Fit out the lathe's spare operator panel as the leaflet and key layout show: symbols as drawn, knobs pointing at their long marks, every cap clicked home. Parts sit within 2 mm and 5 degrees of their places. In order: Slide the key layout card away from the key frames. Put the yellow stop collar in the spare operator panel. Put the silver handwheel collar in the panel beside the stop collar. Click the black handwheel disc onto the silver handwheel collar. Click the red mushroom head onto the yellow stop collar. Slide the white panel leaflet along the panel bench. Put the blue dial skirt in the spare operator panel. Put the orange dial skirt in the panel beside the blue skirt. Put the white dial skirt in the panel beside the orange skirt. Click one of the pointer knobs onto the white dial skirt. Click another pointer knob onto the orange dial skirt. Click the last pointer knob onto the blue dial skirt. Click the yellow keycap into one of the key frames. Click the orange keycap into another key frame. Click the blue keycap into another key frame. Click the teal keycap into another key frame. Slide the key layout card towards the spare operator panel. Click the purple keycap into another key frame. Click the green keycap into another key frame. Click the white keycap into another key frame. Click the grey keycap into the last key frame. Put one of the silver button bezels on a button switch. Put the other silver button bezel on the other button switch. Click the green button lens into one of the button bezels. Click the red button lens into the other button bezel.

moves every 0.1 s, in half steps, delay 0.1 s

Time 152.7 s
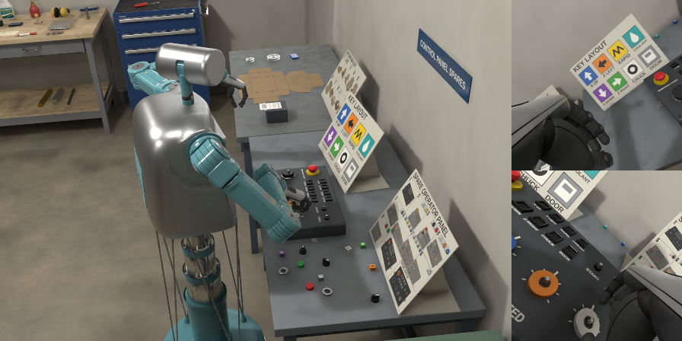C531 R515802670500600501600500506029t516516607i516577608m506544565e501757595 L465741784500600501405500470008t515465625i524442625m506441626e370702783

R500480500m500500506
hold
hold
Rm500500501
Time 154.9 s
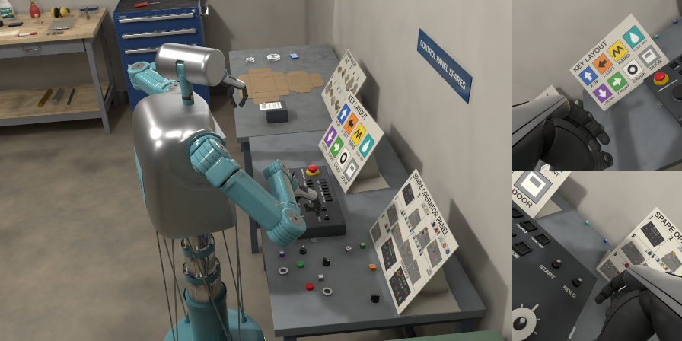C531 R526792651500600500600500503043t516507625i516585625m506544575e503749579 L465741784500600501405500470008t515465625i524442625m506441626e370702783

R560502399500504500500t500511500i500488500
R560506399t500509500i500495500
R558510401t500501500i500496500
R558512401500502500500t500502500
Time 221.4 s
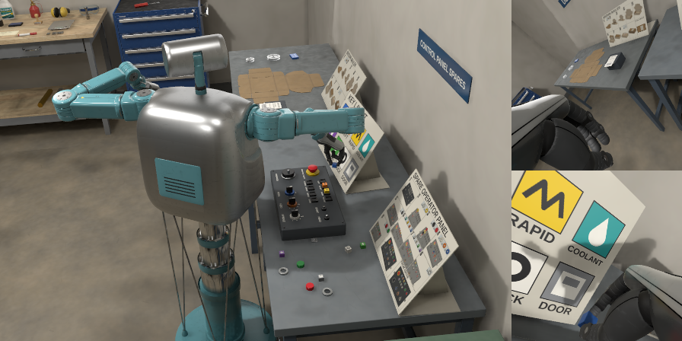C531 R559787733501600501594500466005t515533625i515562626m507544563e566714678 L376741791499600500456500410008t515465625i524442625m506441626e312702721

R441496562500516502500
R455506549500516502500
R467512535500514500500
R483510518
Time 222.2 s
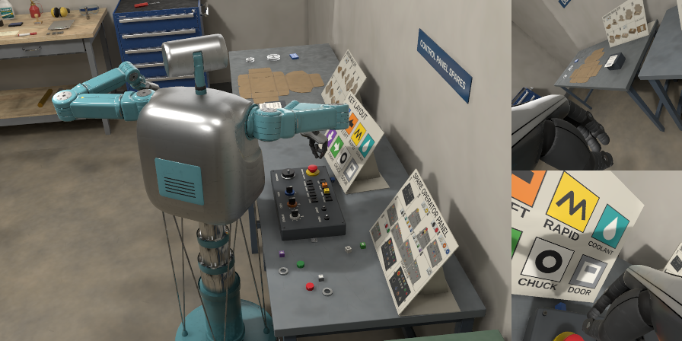C531 R546787746500600500588500453000t516539624i516556625m506543569e556719698 L376741790499600500456500410008t515465625i524442625m506441626e312702721

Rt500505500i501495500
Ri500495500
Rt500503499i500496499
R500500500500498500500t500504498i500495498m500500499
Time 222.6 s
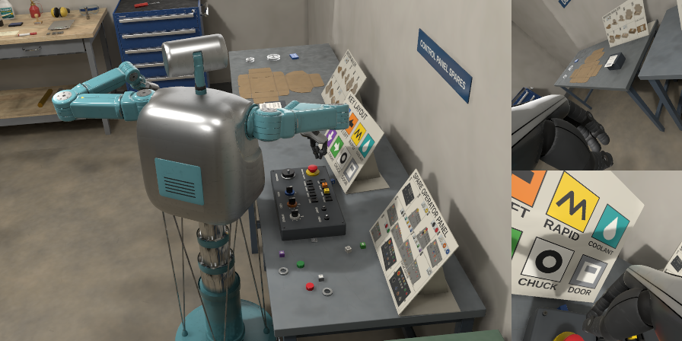C531 R546787746500600500588500453000t515541625i516554626m506544574e556719698 L376741790499600500456500410008t515465625i524442625m506441626e312702721

R502496500500484500500t500499499i500501499e505488497
R504490501500470500500t500491500i499509500m500499500
R504488499500462500500t500486500i499513500m500500501
R504488499500460502500t500487500i499512500
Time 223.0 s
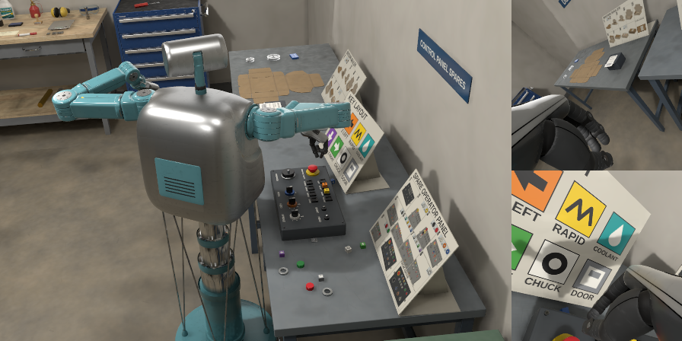C531 R546786746500600500594500466000t515537624i516558625m506543574e558717697 L376741791500600500456500410008t515465625i524442625m506441626e312702721

R508488500500460500500t500492500
R510490500500462500500
R508492500500462500500
R508492500500462500500e517480471
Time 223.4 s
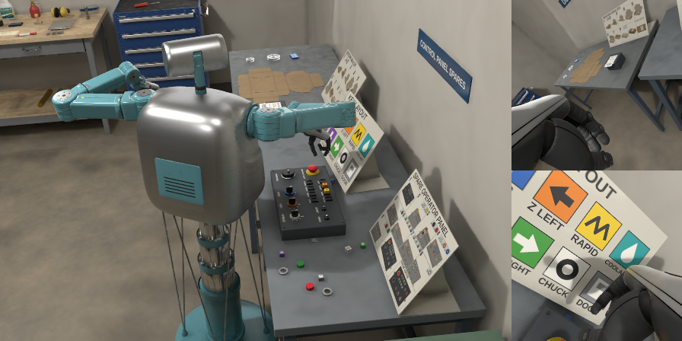C531 R548784746500600500600500494014t515527624i515567625m506544575e561714691 L376741791500600500456500410008t515465625i524442625m506441626e312702721

R511492499500460500500e515478471
R511494499500460500500
R511496499500462500500
R511498499500462500500
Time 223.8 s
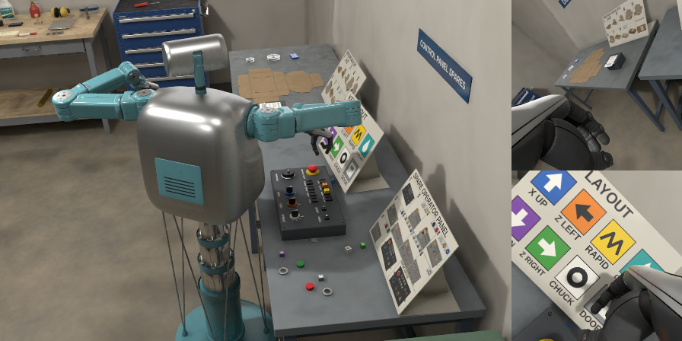C531 R550782746500600500597500523014t515526624i515567625m506544575e565710685 L376741791500600500456500410008t515465625i524442625m506441626e312702721

R513498499500462500500
R513500499500462500500
R513500499500462500500
R513502499501460502500
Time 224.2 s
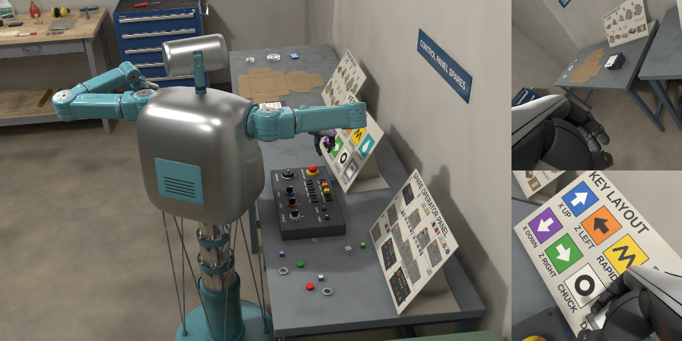C531 R553782746501600500587500549014t515526624i515567625m506544575e567708677 L376741790500600500456500410008t515465625i524442625m506441626e312702721

R513502499501460502500
R513504499500462500500e507490465
R513506499500462500500e506486467
R513508499500462500500
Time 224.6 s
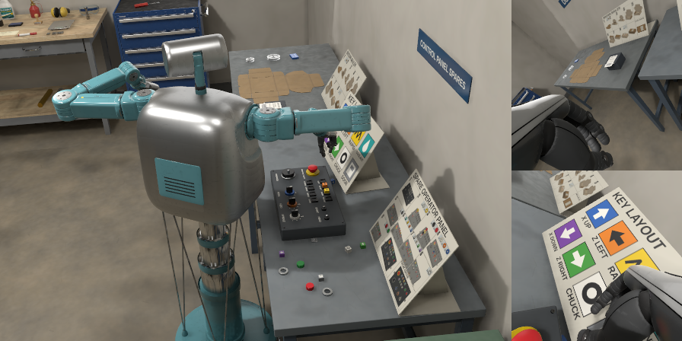C531 R555783746500600500570500571014t515526624i515567625m506544575e569707669 L376741790500600500456500410008t515465625i524442625m506441626e312702721

R513508499502462500500
R513508499502462500500
R513510499500462500500
R512512501500462500500
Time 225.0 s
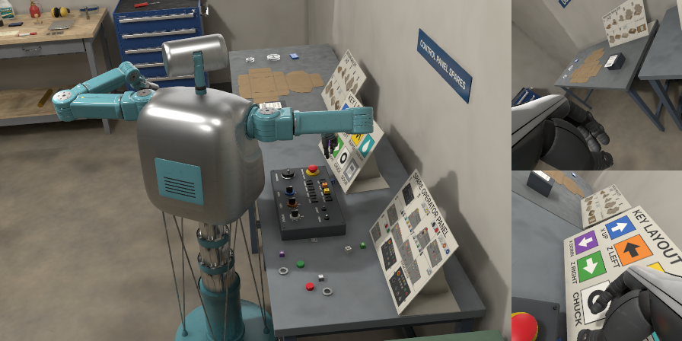C531 R558785746500600500548500588014t515526624i515567625m506544575e570706662 L376741790499600500456500410008t515465625i524442625m506441626e312702721

R513514499500462500500
R513516499500460502500
R513518499499460506500
R511520499498462508500e500494508
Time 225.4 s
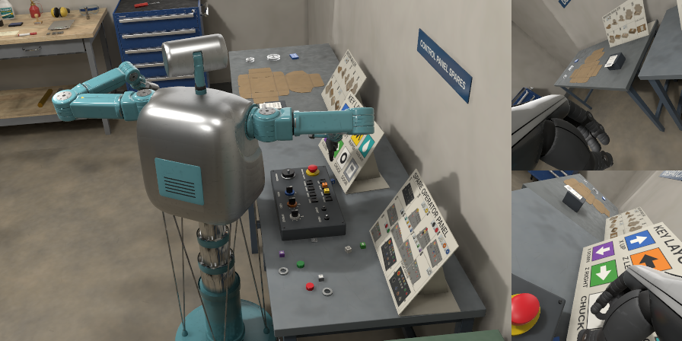C531 R560788745499600500521501598014t515526624i515567625m506544575e570705659 L376741790499600500456500410008t515465625i524442625m506441626e312702721

R510520500498462510500e500500510
R510520500498464510500e499506512
R512520501500468508500
R508518500500472508500
